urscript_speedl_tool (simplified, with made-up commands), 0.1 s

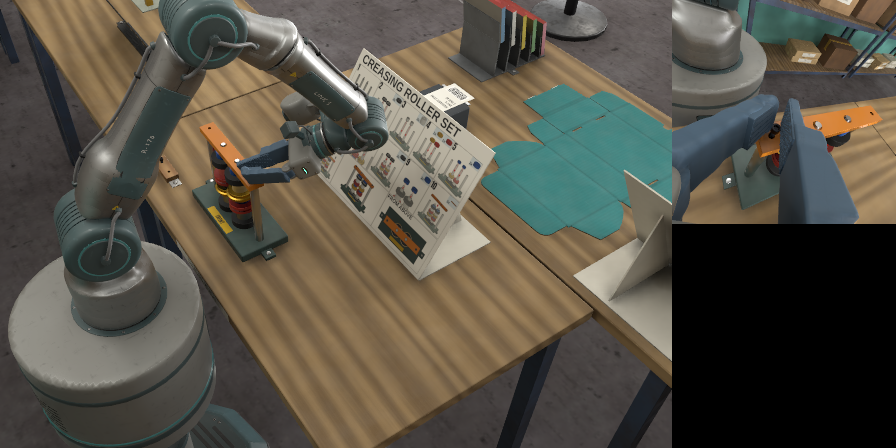R -172 902 1030, -90 43 -1, -5 -8 100, 8. Base. Camera 1111, 0 71 70, 100 0 0

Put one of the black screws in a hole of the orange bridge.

speedl(in_tool([-0.015, -0.002, 0.005, 0.00, 0.00, 0.00]), a=5)
rq_move(239)
set_base([0.000, 0.000, 0.00])
